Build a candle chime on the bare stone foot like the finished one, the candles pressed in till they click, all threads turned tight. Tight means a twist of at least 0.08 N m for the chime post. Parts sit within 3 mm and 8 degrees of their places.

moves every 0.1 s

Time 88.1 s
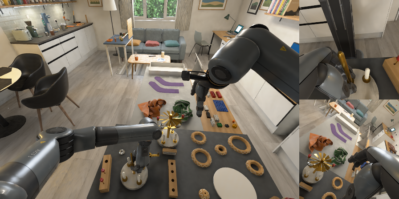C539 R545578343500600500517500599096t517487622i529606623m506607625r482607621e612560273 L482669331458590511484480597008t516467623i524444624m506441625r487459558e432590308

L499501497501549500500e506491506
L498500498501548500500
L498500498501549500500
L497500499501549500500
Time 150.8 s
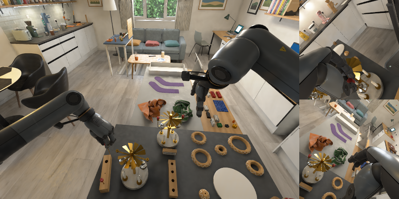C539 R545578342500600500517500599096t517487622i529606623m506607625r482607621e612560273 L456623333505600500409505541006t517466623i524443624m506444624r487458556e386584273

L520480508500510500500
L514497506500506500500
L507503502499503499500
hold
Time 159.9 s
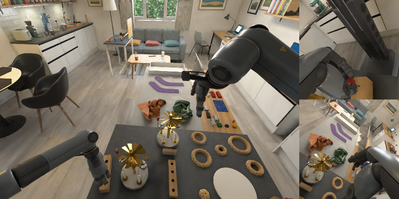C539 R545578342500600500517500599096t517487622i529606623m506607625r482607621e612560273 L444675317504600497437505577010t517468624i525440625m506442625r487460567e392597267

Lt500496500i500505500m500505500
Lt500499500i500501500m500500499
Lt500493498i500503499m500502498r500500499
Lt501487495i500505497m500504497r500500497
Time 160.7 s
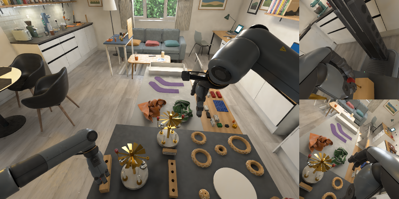C539 R545578342500600500517500599096t517487622i529606623m506607625r482607621e612560273 L443671317504600497437505577006t517466623i524442625m506444624r487459562e391597266

L500468500r500500497
L500465500r500500497
L502457501
L504449501499499500500r500499497
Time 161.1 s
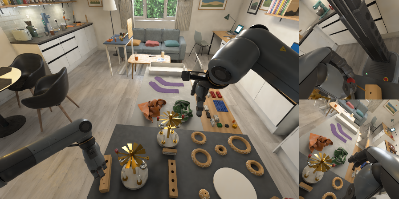C539 R545578342500600500517500599096t517487622i529606623m506607625r482607621e612560273 L444654317504600497437505577006t517466623i524442625m506444624r487459559e387590266

L509444502499498500500
L516441503500497500500
L525442504500495500500
L533447506499494500500t502486495r500499499e504491519
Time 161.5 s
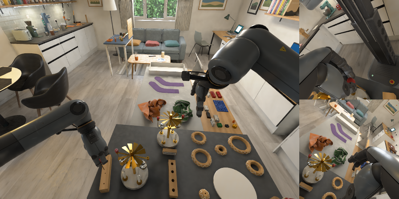C539 R545578343500600500517500599096t517487622i529606623m506607625r482607621e612560273 L452629318504600498432504573006t517466623i524442625m506444624r487458557e384582269

L542456509499493499500e510497526
L550465511500491499500
L557476511500490500500
L561486511500489500500
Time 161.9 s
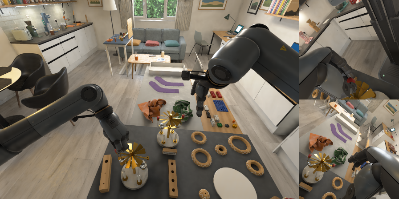C539 R545578342500600500517500599096t517487622i529606623m506607625r482607621e612560273 L475615322504600498423504564006t517466623i524442625m506444624r486458556e391583281

L561497512500488499500
L558504511500489499500
L546509509500492499500
L532511506501494499500
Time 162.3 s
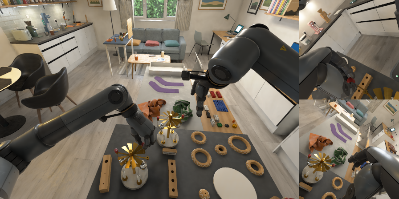C539 R545578342500600500517500599096t517487622i529606623m506607625r482607621e612560273 L497617326504600497415505552006t517466623i524442625m506444624r486458556e404589293

L515508503
hold
L499501500
hold
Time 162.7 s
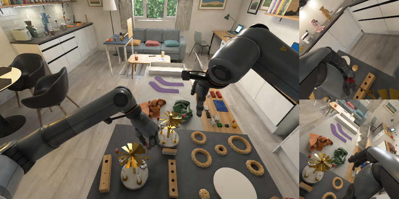C539 R545578342500600500517500599096t517487622i529606623m506607625r482607621e612560273 L499618327505600498414505551006t517466623i524442625m506444624r486458556e407590294

hold
hold
hold
hold
hold
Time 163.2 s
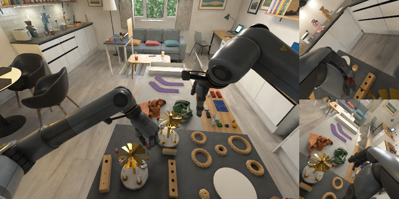C539 R545578342500600500517500599096t517487622i529606623m506607625r482607621e612560273 L499618327505600498414505551006t517466623i524442625m506444624r486458556e406590294

L497505499499500501500
L495509499498500501500
L498509500
L501507500499500500500
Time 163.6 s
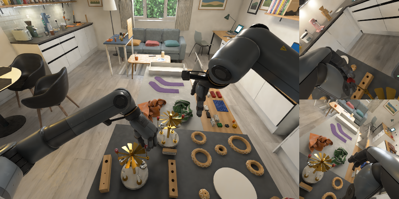C539 R545578342500600500517500599096t517487622i529606623m506607625r482607621e612560273 L498621327504600497414505551006t517466623i524442625m506444624r486458556e406591293

L502504500
hold
hold
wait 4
L499499500
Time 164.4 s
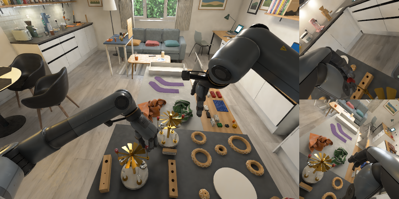C539 R545578342500600500517500599096t517487622i529606623m506607625r482607621e612560273 L499622327504600496414506551006t517466623i524442625m506444624r486458556e407591293

hold
hold
L500500499
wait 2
L501501501
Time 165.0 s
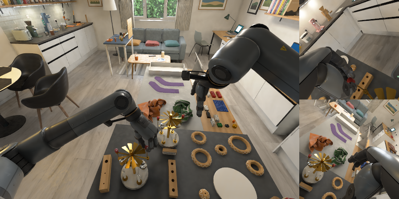C539 R545578342500600500517500599096t517487622i529606623m506607625r482607621e612560273 L498622326504600496414506551006t517466623i524442625m506444624r486458556e406591293

L502503501
L502504500
L501507499
L500508499
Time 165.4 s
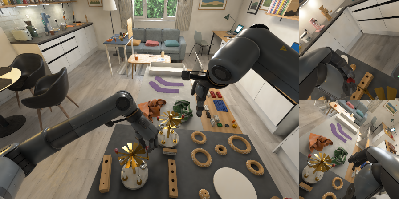C539 R545578342500600500517500599096t517487622i529606623m506607625r482607621e612560273 L499624327504600496414506551006t517466623i524442625m506444624r486458556e407592293

L500505500
L500502500
hold
hold
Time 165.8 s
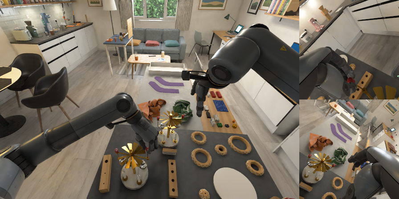C539 R545578342500600500517500599096t517487622i529606623m506607625r482607621e612560273 L499625327504600496414506551006t517466623i524442625m506444624r486458556e407593293

L499513500
L499526500
L500532500
L500531500
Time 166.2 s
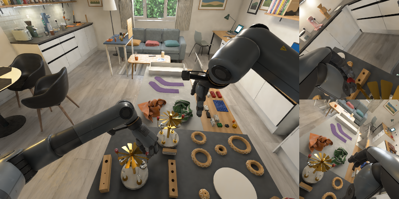C539 R545578342500600500517500599096t517487622i529606623m506607625r482607621e612560273 L499636327504600496414506551006t517466623i524442625m506444624r486458556e408596291

L500523500
L499514499
L499506500
L500502500
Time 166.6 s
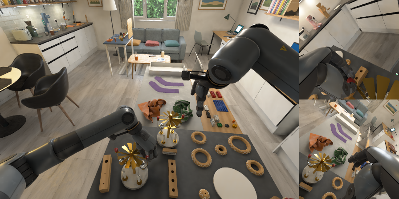C539 R545578342500600500517500599096t517487622i529606623m506607625r482607621e612560273 L499642327504600496414506551006t517466623i524442625m506444624r486458556e408598289

hold
hold
L500499500t501490497i499507497m500505498
L500498500t500497499i500502499m500502499
Lt500501500i500499500m500499500
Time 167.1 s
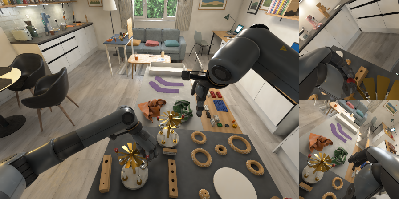C539 R545578342500600500517500599096t517487622i529606623m506607625r482607621e612560273 L499641327504600496414506551007t517466623i525442624m506444624r486458556e408598290

Lt500501500i500498500
L500499500t500501500i500498500m500498500
L500496500t500502500i500498500m500497500
L500488500t500506500i501493500m500492500r500501502
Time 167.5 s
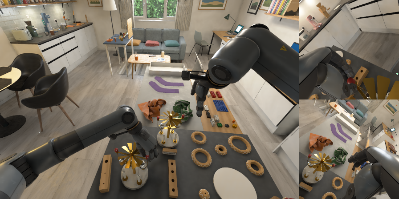C539 R545578342500600500517500599096t517487622i529606623m506607625r482607621e612560273 L499641327504600496414506551011t517468623i525439625m506441624r486458556e408597290

L500478500t500510500i501490500m500488500r500501505
L500468499t500508500r500500506
L500462499t500504500r500501505
L500465500r500501505
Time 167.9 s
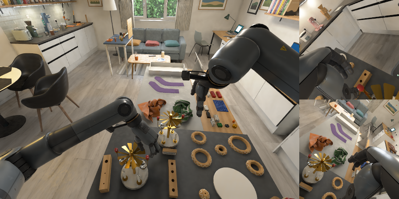C539 R545578342500600500517500599096t517487622i529606623m506607625r482607621e612560273 L499628327505600496414506551030t517477623i526430625m506430624r487458562e407594292

L500475500r500501504
L500487500
Lr500500502
L500500500
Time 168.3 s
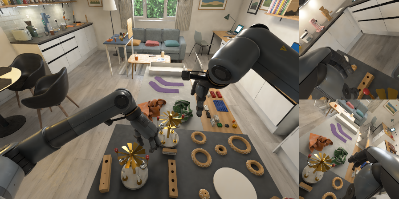C539 R545578342500600500517500599096t517487622i529606623m506607625r482607621e612560273 L499621327504600496414506551031t517477623i526429625m506429624r487459566e407591294

hold
hold
hold
hold
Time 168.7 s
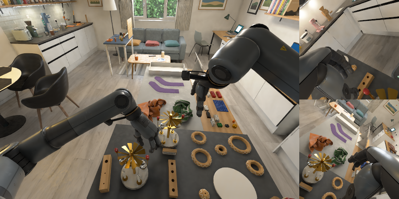C539 R545578342500600500517500599096t517487622i529606623m506607625r482607621e612560273 L499621327504600496414506551031t517477623i526429625m506429624r487460567e407591294

hold
hold
hold
hold
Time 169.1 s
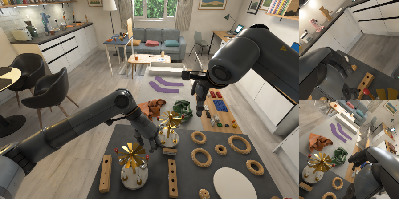C539 R545578342500600500517500599096t517487622i529606623m506607625r482607621e612560273 L499621327504600496414506551031t517477623i526429625m506429624r487460567e407591294

done
